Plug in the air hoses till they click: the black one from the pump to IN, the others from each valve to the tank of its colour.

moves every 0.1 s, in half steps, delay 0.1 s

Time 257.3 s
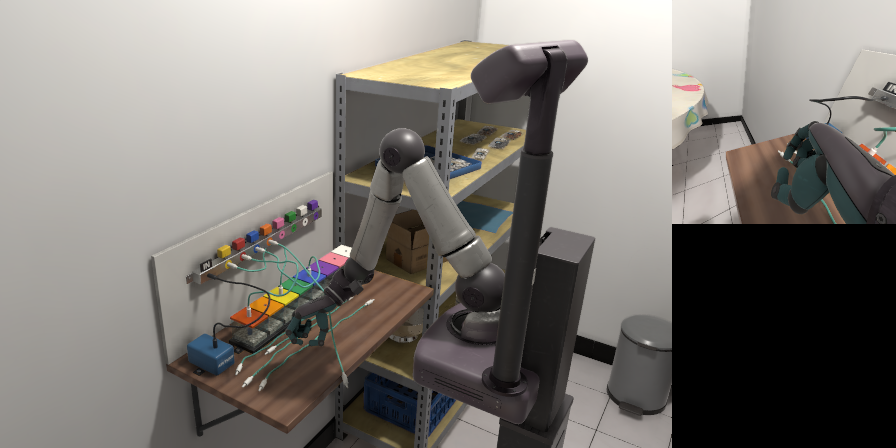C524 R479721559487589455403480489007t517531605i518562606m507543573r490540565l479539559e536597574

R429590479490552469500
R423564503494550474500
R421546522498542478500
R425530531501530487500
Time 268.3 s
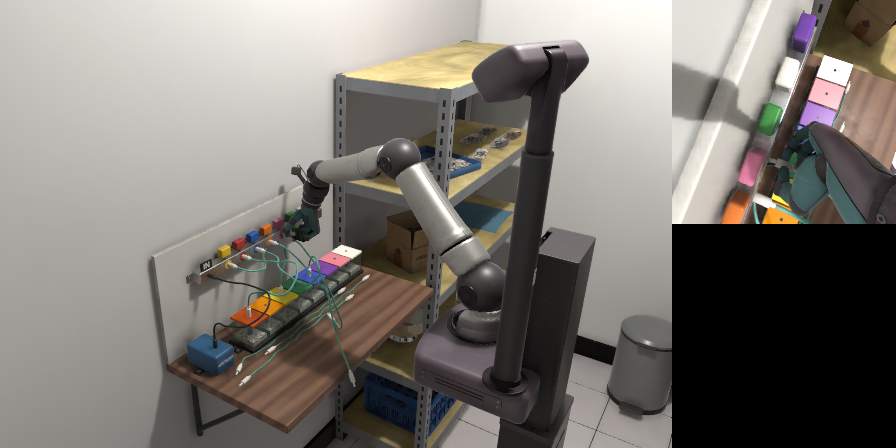C524 R462694662432566468541571557000t516535606i521555608m506545562r490543556l478542551e537609594

Rt505515492i500486491
Rt506517490i502484489
hold
Rt506517491
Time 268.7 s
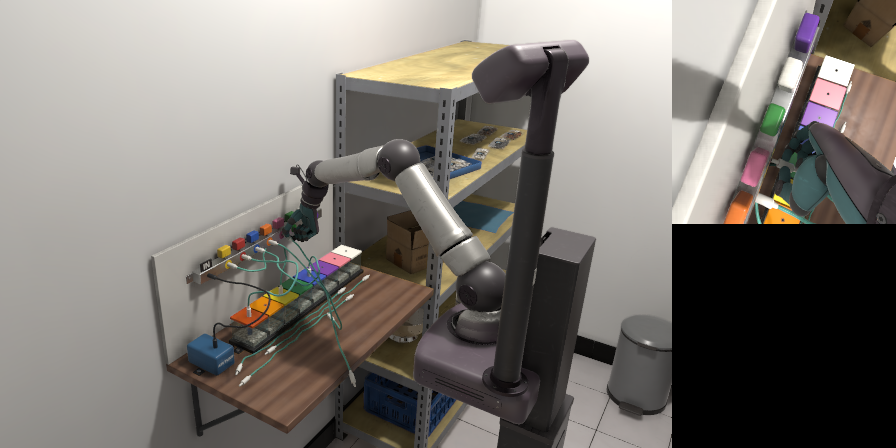C524 R461694662432566468541571558000t515535606i519555608m506545562r490543556l478542551e536609594

hold
hold
R495496504501502498500t507520488i504482486
R493496505497504496500i504481486
R489494508497506496500
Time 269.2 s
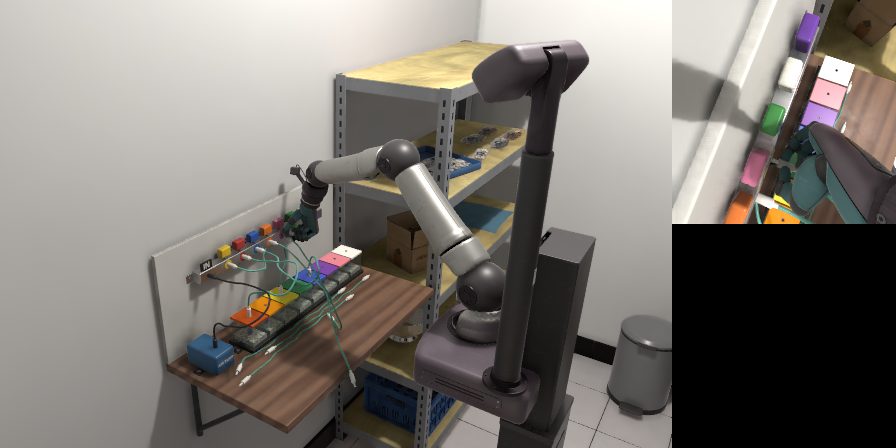C524 R461694662432566468541571558000t515535606i519555608m506545562r490543556l478542551e536609594

R487494511
R483494514t508520488
R481492514500500500500t506520488
R478490515
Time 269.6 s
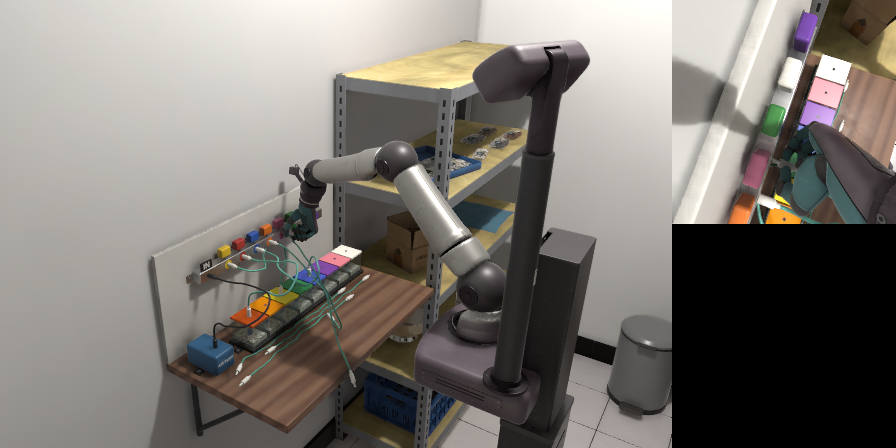C524 R460694662432567469544571555000t514536605i519556608m506545562r490543556l478542551e535611594

R479490513
R481490510
hold
hold
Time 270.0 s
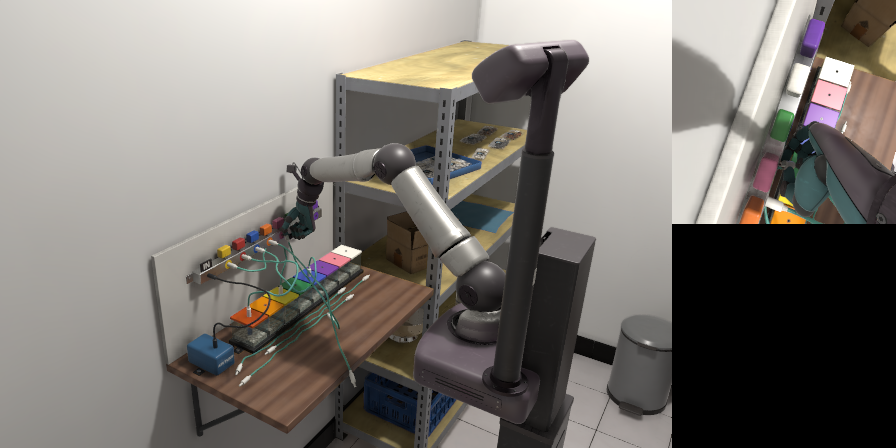C524 R458693664432567469544571556000t509537604i519554608m506545562r490543556l478542551e534612595

hold
hold
hold
R497498498
R503498495
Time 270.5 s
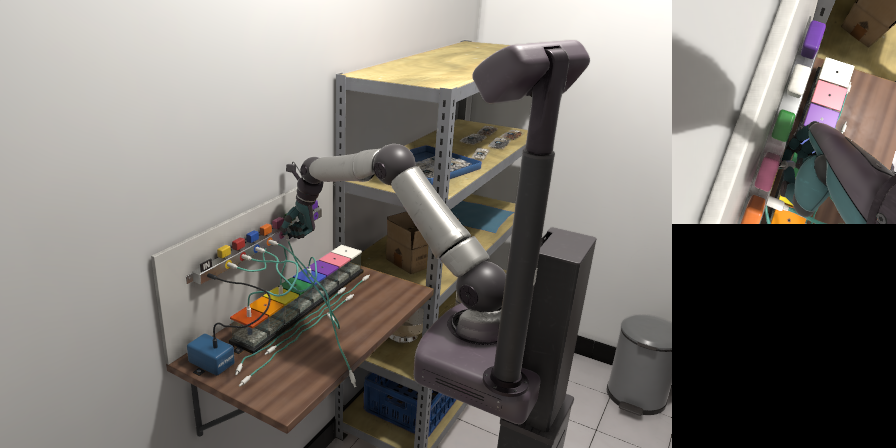C524 R458693664432567469544571555000t509538604i519554608m506545562r490543556l478542551e533613595

Rt512518490
R503500495
hold
hold
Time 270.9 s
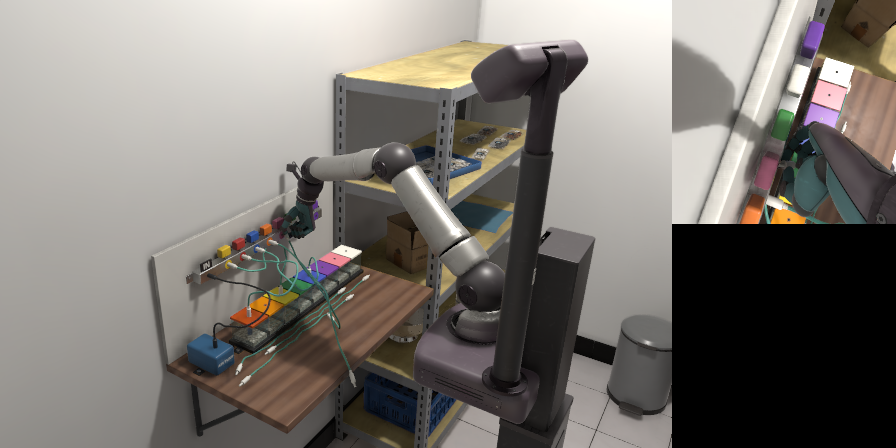C524 R458692664432567469544571556000t510537604i519554608m506545562r490543556l478542551e534612595

hold
hold
Rt509514493i503486491
Rt503505498i501495497
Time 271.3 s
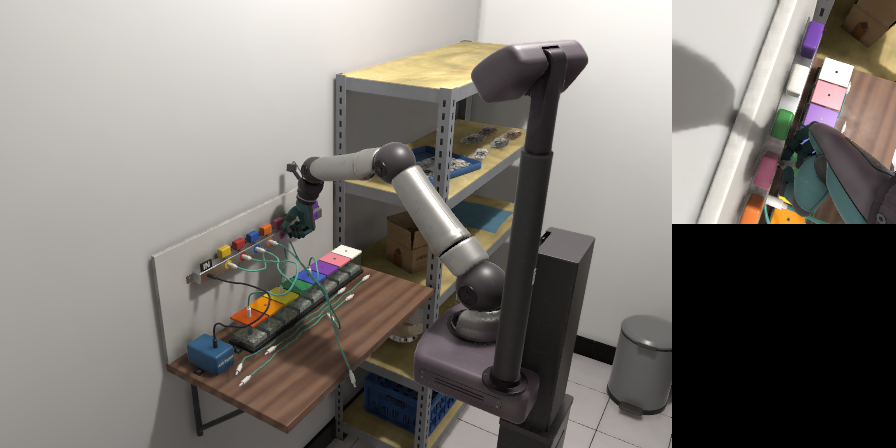C524 R459692664432567469544571556000t511537604i519555608m506545562r490543556l478542551e534612595

Rt500499500i500501500
Rt500497500i500503500
Rt500495500i500504499
Rt504493502i499507499m500499505r500498504l500498504
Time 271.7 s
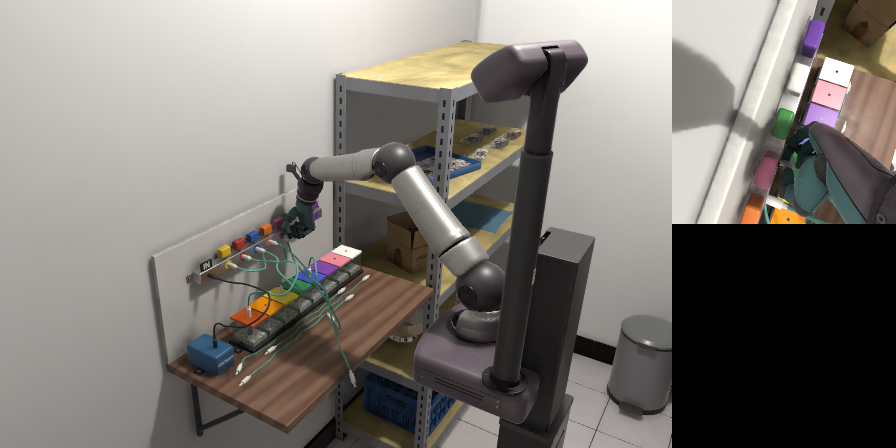C524 R458693664432567469544571556002t510535604i519557608m506545562r490543556l478542551e534612595

Rt507493503m500500507l500499503
Rt506498502m500501507r500498507l501498506
Rt503502500i499500500m500500506r500500504l501500503
Rt501503500m500499505r500500504l500500503
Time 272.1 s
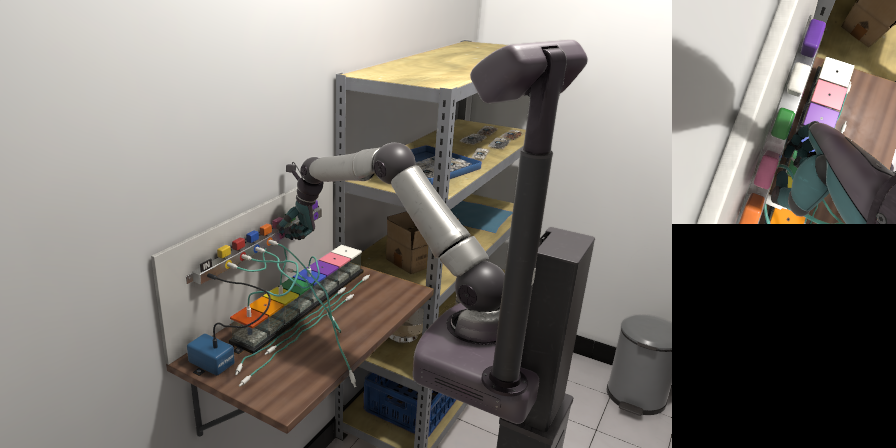C524 R458693664432567468544571556011t516528607i518564607m506545569r490541562l478540556e534612595

R504498497l500500502
R512500491500496500500r500500502
R522502485499492497500m500500501r500500502
R531502481497490496500l501500501
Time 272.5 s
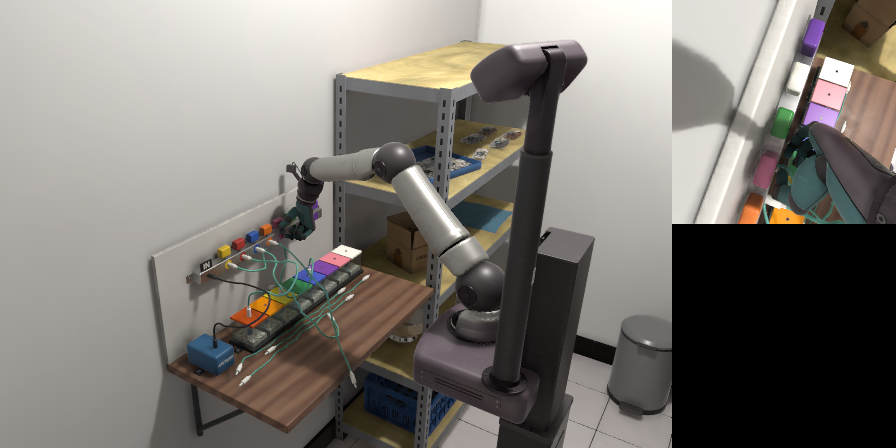C524 R459693663433567468543571556007t517531607i518563607m507543573r490541565l478540558e534611595

R534502480497488496500r500499501
R528502483
hold
Rl500499501
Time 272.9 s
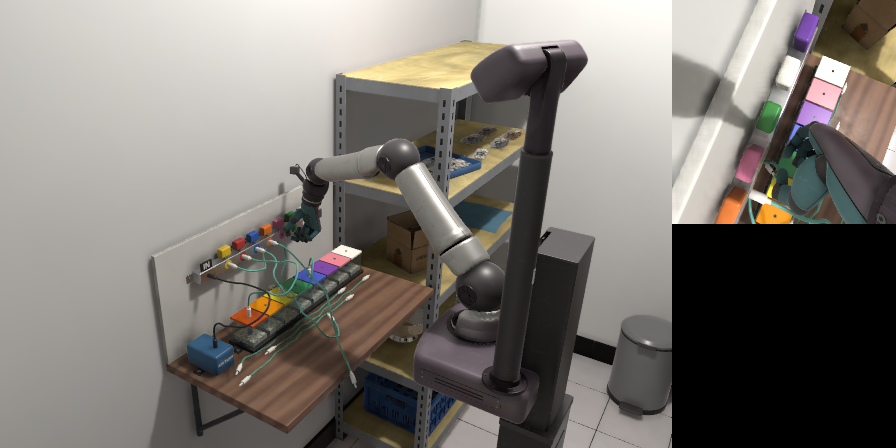C524 R463694660436567464541571557007t517531607i518563607m507543574r490540566l479540559e536609594

R504500497
hold
hold
hold
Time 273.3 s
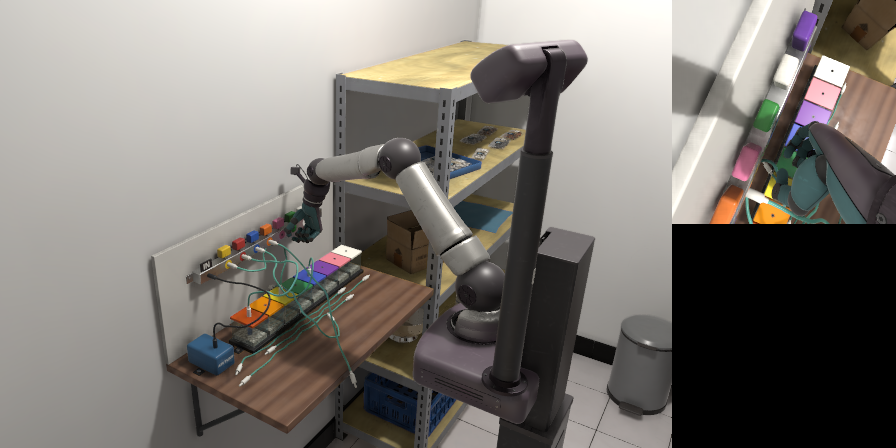C524 R464694660436568463541571558007t517531607i518563607m507543574r490540566l479539560e537609594

hold
R510488503t501497500i500503501
R518478508
R533466507501500503500t500498500i500502500
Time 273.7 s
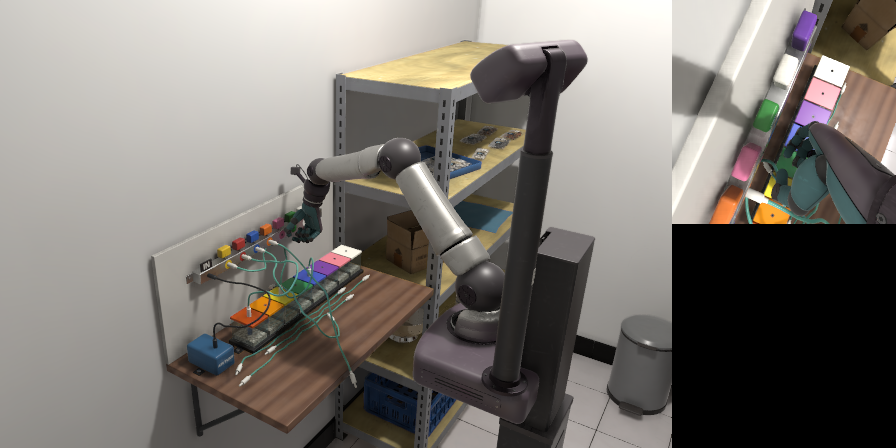C524 R464693660436568463541571558009t517530607i518564608m507543574r490540566l479539560e537609594

R547462501502500508500
R565466482505500519500
R581474463510502531500
R600484437513506537500
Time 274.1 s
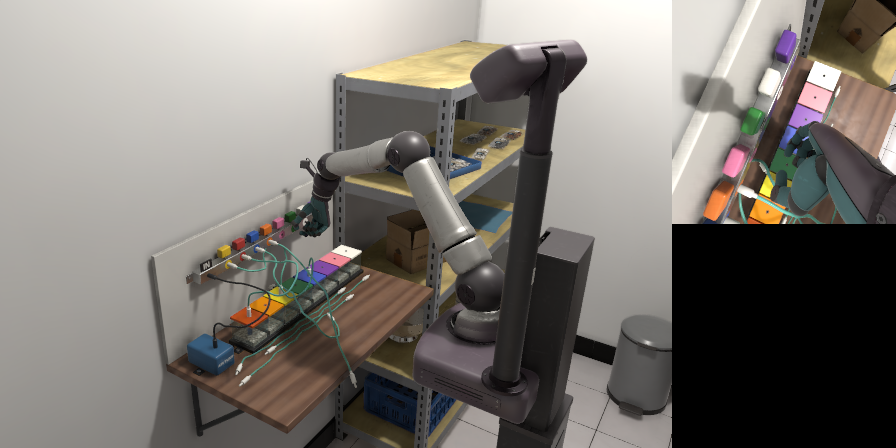C524 R471688660433565464538572559011t517529607i518565608m507543574r490540566l479539560e542604592

R612492418514510536500
R620498405516514529500
R623502399514518524500
R623504395513520519500
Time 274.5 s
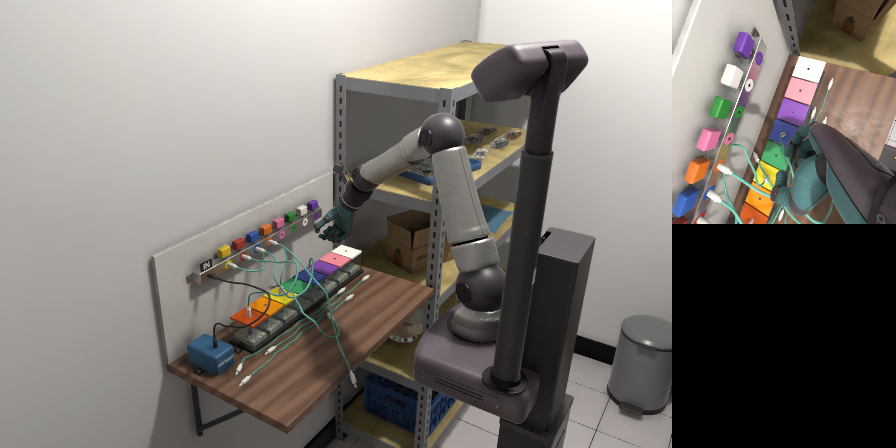C524 R486686649420553472527573563011t517529607i518566608m507543574r490540566l479539560e559591583

R623504395513522514500
R621508394511524509500
R619518395510526503500
R611540397505528496500
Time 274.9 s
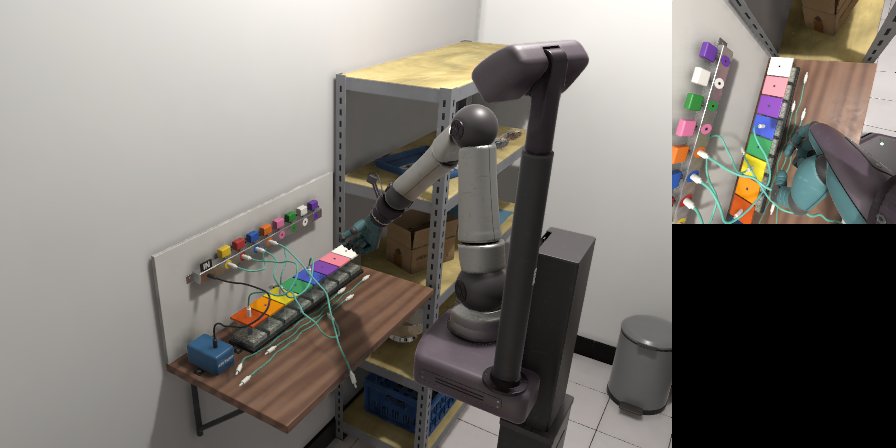C524 R504686634413548486529571564011t517529607i518566608m507543574r490540566l479539560e573583569

R599564404501526489500
R575592420497524480500
R551614437493522471500
R524632456494520462500
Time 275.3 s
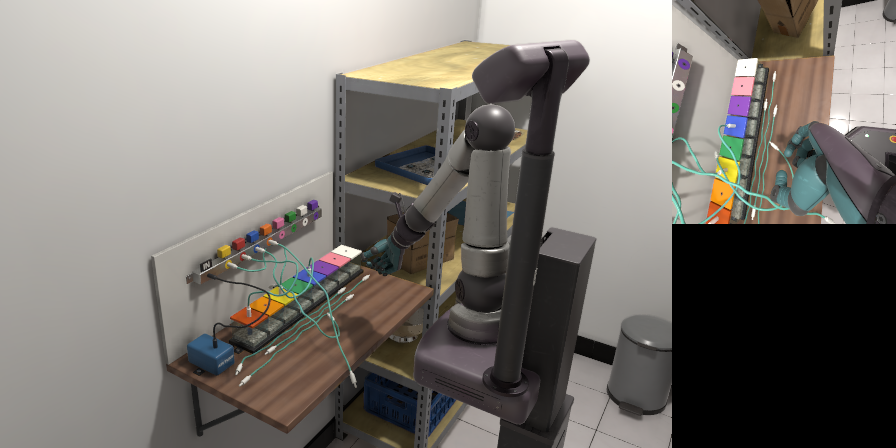C524 R519696621415552498541568560011t517529607i518566608m507543574r490540566l479539560e578580557

R505642471495518456500
R484644484500514452500e397556635
R468642496505512450500
R453624506513510452500
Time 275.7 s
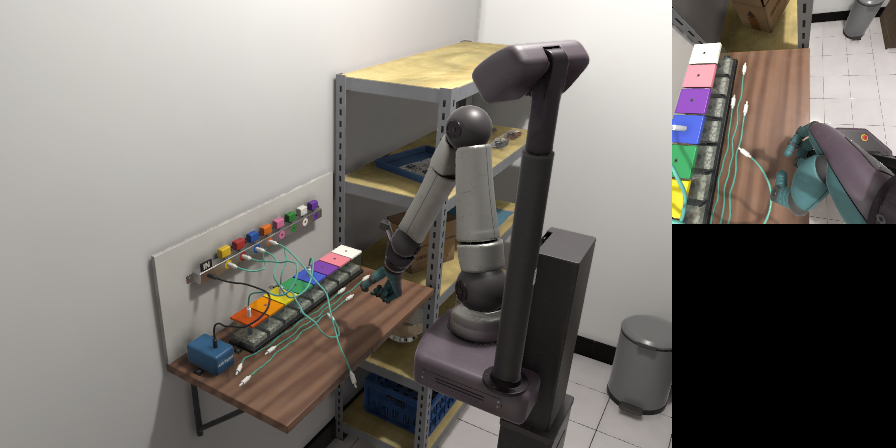C524 R520717617428570504560559554011t517529607i518566608m507543574r490540566l479539560e571585573

R442600513519510453500
R432572524526510457500
R422550529531512458500
R414534534535516458500
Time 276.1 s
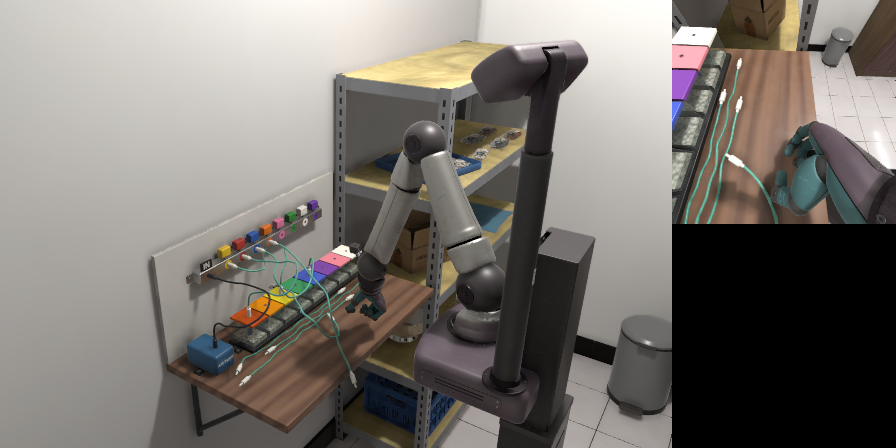C524 R511733620447584515574537555011t517529607i518566608m507543574r490540566l479539560e550597587

R410522537535520458500
R417516534533524461500
R430512527528524466500
R454508517520518477500
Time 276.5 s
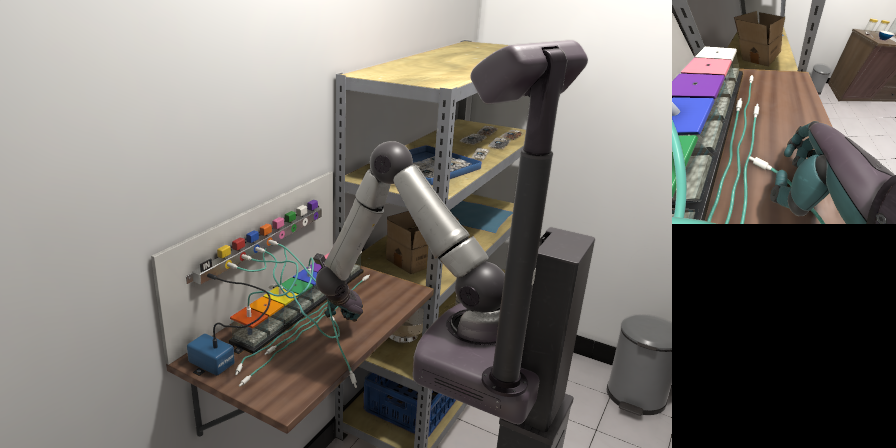C524 R499737627468588534585510552011t517529607i518566608m507543574r490540566l479539560e532609589

hold
hold
hold
R502500501500500500500
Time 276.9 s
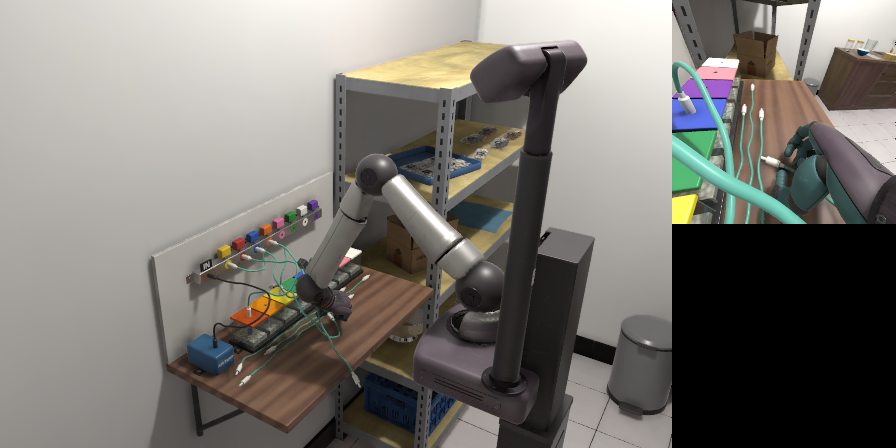C524 R494738628478588542588500547011t517529607i518566608m507543574r490540566l479539560e523616588

hold
hold
hold
hold
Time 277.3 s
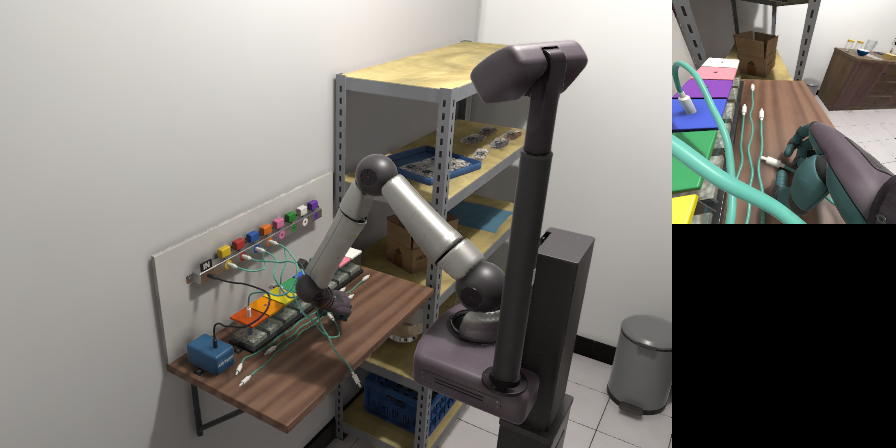C524 R494738628478588542588500547011t517529607i518566608m507543574r490540566l479539560e523617588

hold
hold
R505518519
R508536534500502500500
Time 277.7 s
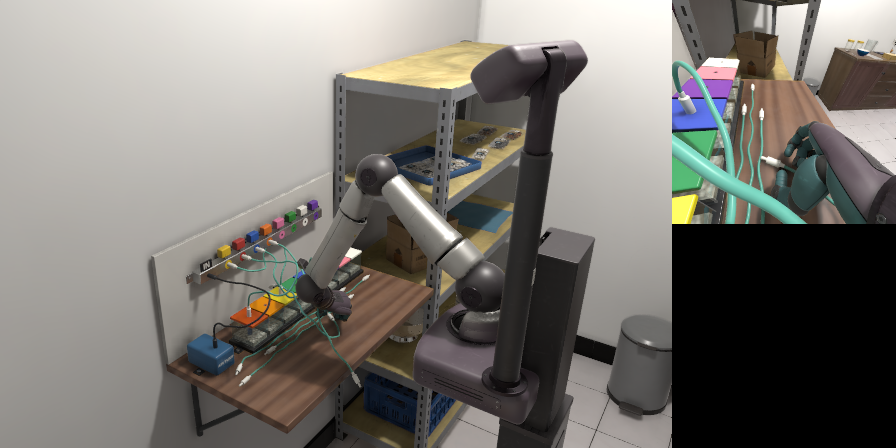C524 R494738629478588542588500547011t517529607i518566608m507543574r490540566l479539560e523617588

R511552538
R508552530
R506540517
hold
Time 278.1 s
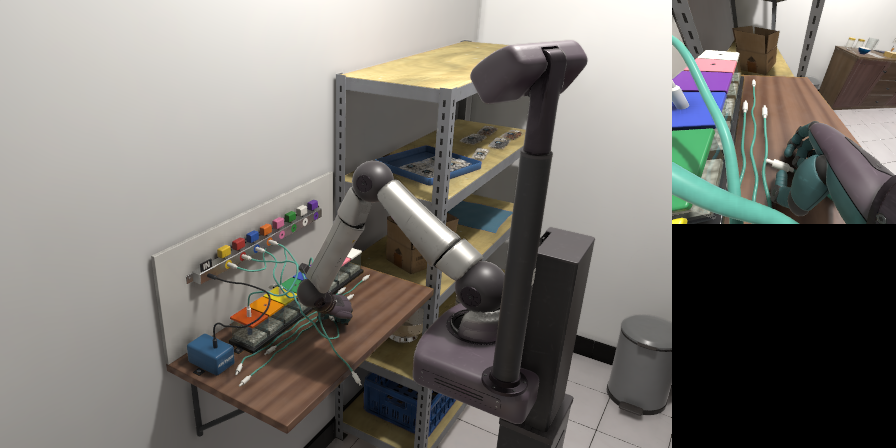C524 R495746634478588542589500546011t517529607i518566608m507543574r490540566l479539560e521622591

hold
R503504502498500499500
hold
Rt500499501
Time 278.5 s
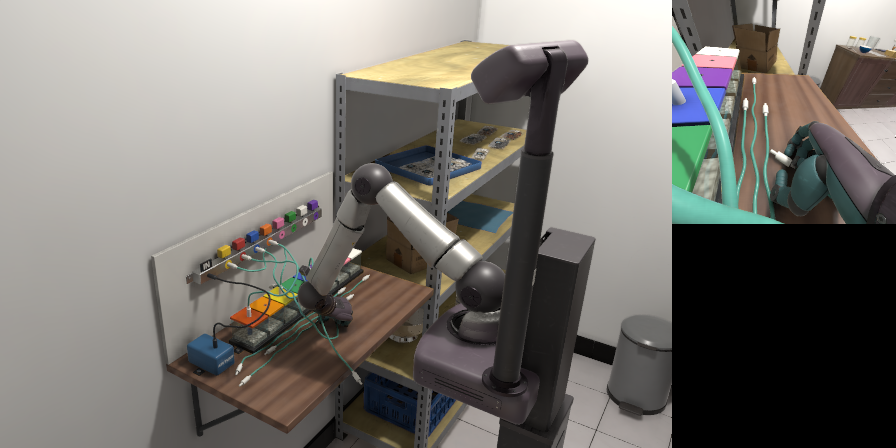C524 R495747634478588542589500546011t518529606i518565607m507543574r490540566l479539560e521624592

hold
R503504499i499500501
hold
R506500501500506500500
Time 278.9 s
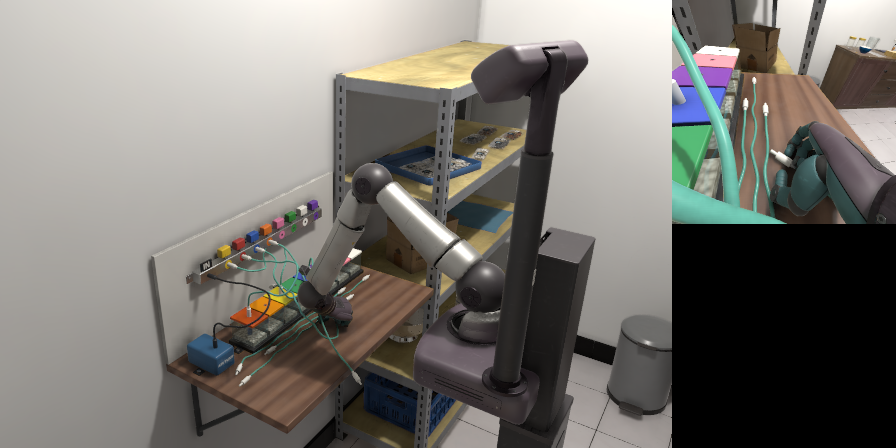C524 R496747634478588541589500546011t518529606i518565607m507543574r490540566l479539560e521624592

R508494502500514500500i499501501
R510492503500524500500
R510494503500530500500t499499501
R509496505500534500500
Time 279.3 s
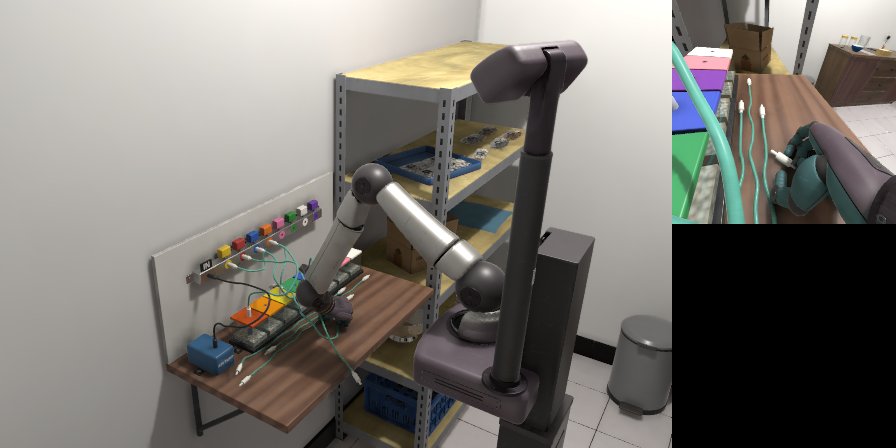C524 R496746635481588543592500540012t518528607i517566608m507543574r490540566l479539560e521624593

R508502502500532500500t500500499i500500499
R505508503501524498500
R504514500501516498500
hold
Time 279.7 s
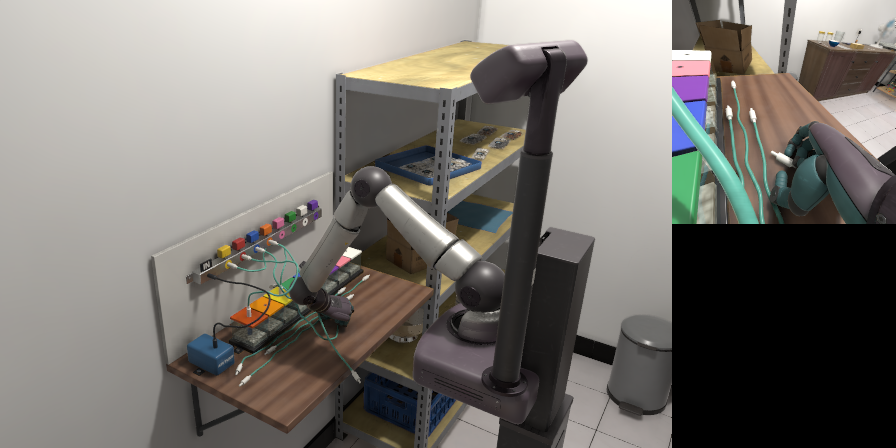C524 R498747635489588545597500525012t517528606i517566608m507543574r490540566l479539560e521626595

Rt500500501
Ri500500501
Rt499501500i500499500
Rt499503499i500497499m500500498r500500498l500501498
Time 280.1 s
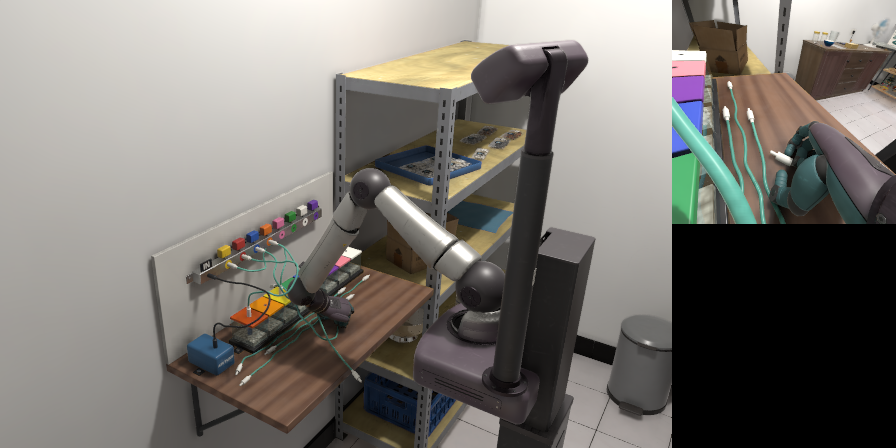C524 R498747635490588546597499522011t518528605i518566607m507543574r490540566l479539560e520628595

Rt500505499i501495498m500500497r500500497l501500497
R502508501m500500497r500500497l501500497
Ri500497500m500500497r500500497l501501497
Rt499501501i500500501m500500497r500500497l501500497
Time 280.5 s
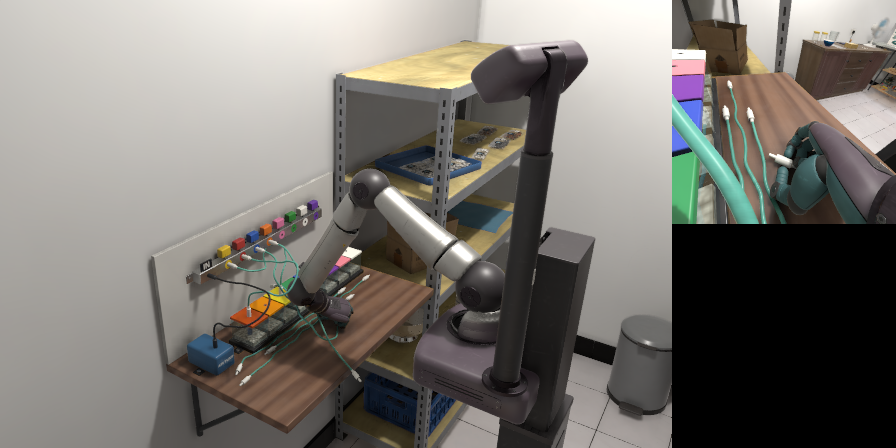C524 R497747635490588546597499522005t519532604i519561605m507544571r490540563l479539557e520628595

Rm500500497r500500497l500500498
Rt498498502i499502502m500500497r500501498l500501498
R504502500499500502500t498497502i499503502m500500499l500501500
R508496502499504502500m500500501r500501501
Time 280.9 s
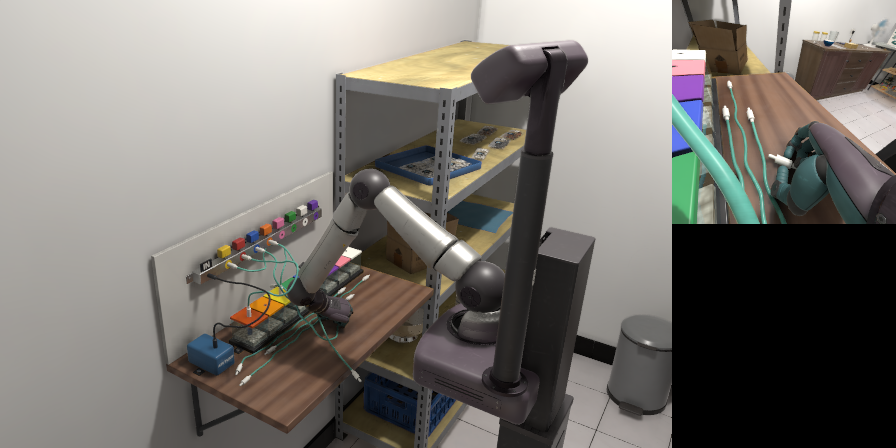C524 R498747635490588546598499522004t519533604i518561605m507544567r490540560l479540554e520628595

R511494501499510502500t499497502m500500503r500500502l500500502
R511494501499516502500i499503502r500500502l500499502
R510500503500518500500m500500502r500500502l500499502
R508508502500516500500t500499500m500500502r500500502
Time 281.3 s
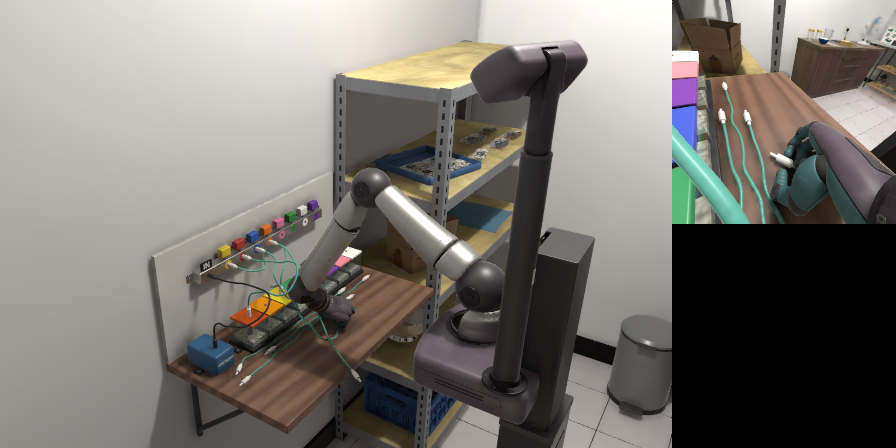C524 R499747636492588546599500517009t518530606i518564607m507544570r490541562l479540556e521628596

R506514501t500498500i500502500m500500504r500500504l501499503
Rr500500502l500500502
Rt499498501r499500502l500500502
Rt499498502i499503502
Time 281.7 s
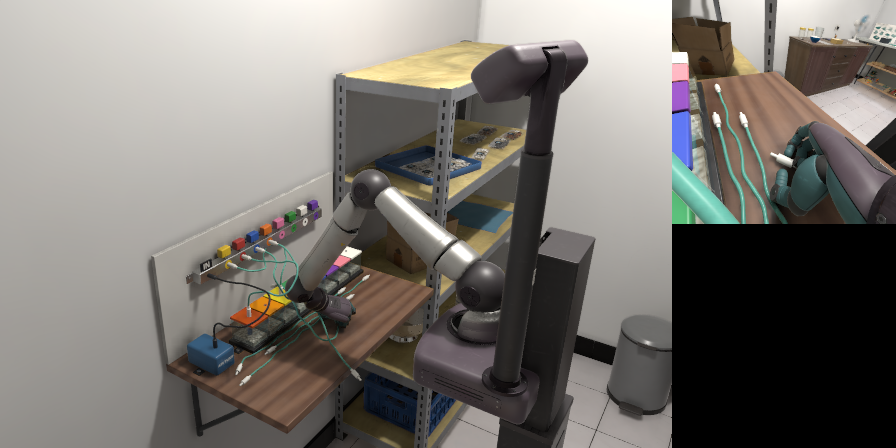C524 R499747636494588547599500512009t518529605i518564606m507543573r491540565l479539559e520629596

Rt499498503m499500501r500500501
Ri499504503
Ri498504503
Rt498497503i498505503m500500501
